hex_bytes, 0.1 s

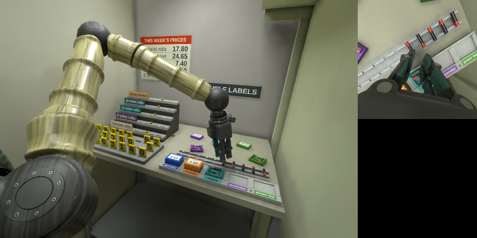R 196 328 594, 25 97 7, 30 -1 -95, 22. Camera 1249, 1 30 95, 100 -4 0

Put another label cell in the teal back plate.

8287DD8108377FC718CD3
